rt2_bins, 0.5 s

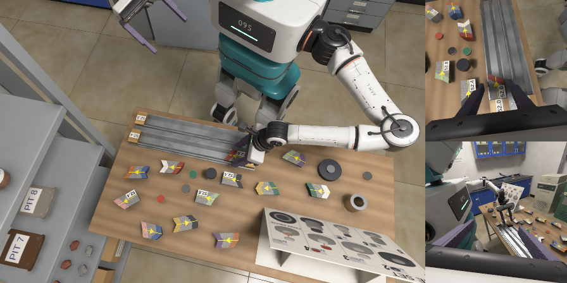R 293 -187 354, 1 92 -40, 96 -11 -25, 128. L 390 168 51, 17 -36 -92, -91 -41 0, 68. Base. Camera 725 333 1032, -30 -25 -92, -61 79 -2

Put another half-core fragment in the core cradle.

0 128 128 128 128 128 128 0 192 91 155 105 118 134 119 128 128 128
